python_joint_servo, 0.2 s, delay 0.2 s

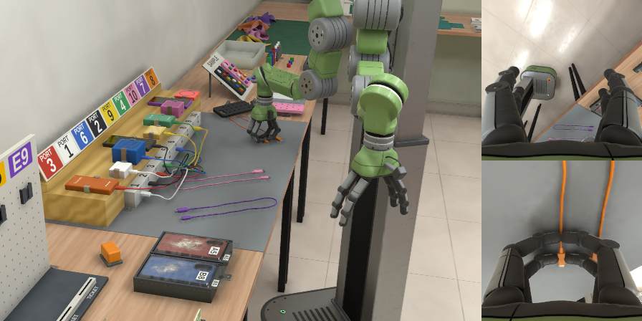R joints 76 -35 37 85 147 104 -122, 141 -437 -3, 0 -1 -100, -97 -24 0, 0, tips 18 -7 131, 18 6 131, -18 11 129, -18 -13 130. L joints 66 -16 83 47 117 152 -124, 249 578 255, 0 0 -100, 100 10 0, 126, tips 18 74 147, 18 -74 147, -18 -74 147, -18 74 147. Torso joints 823. Base. Camera 865 1637 893, -27 -87 -41, -96 28 3
right.servo_j([1.324, -0.609, 0.637, 1.479, 2.571, 1.816, -2.134])
right.gripper.move(0.000)
right.move_thumb(0.018, -0.007, 0.131)
right.move_index(0.018, 0.006, 0.131)
right.move_middle(-0.018, 0.011, 0.129)
right.move_ring(-0.018, -0.013, 0.130)
left.servo_j([1.154, -0.280, 1.450, 0.823, 2.041, 2.645, -2.156])
left.gripper.move(0.126)
left.move_thumb(0.018, 0.074, 0.147)
left.move_index(0.018, -0.074, 0.147)
left.move_middle(-0.018, -0.074, 0.147)
left.move_ring(-0.018, 0.074, 0.147)
torso.move(0.823)
base.move(0.000, 0.000, 0.000)

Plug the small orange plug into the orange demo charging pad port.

right.servo_j([1.324, -0.641, 0.682, 1.516, 2.537, 1.887, -2.168])
right.move_thumb(0.018, 0.013, 0.113)
right.move_index(0.018, -0.024, 0.102)
right.move_middle(-0.018, -0.018, 0.106)
right.move_ring(-0.018, 0.018, 0.106)
